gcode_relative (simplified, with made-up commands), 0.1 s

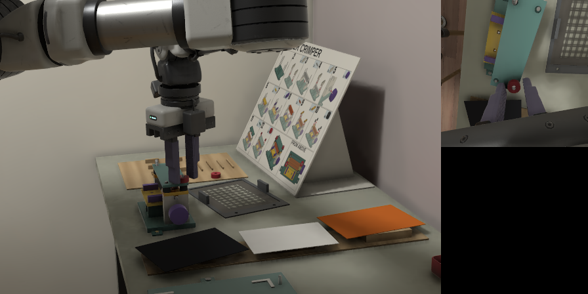R 494 221 817, 0 1 -100, 82 58 0, 28. Base. Camera 429 -958 1191, 10 96 -27, 99 -12 -3

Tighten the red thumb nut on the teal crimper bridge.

G91 G1 X0.0 Y0.0 Z0.0 A0.2 B0.0 C9.9 S9.7
